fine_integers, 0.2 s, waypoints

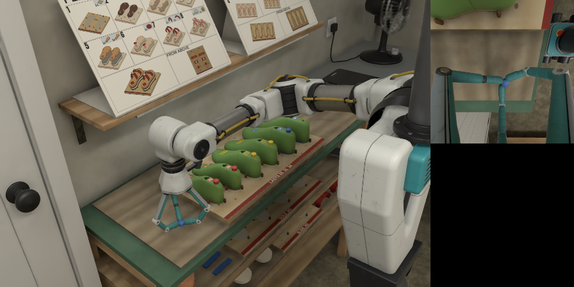R 494 93 19, 0 0 -100, -87 49 0, 9, tips 0 -5 166, 13 7 167, -12 6 167. Base. Camera -148 606 785, 59 -61 -53, -74 -67 -5
49444,9317,1950,-15851,27106,-34,898,0,-457,16587,1271,700,16668,-1201,636,16716,0,0,0

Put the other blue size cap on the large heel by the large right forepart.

48183,5368,4254,-15790,27131,83,0,0,-365,16553,804,581,16471,-616,507,16419,-2,48,2
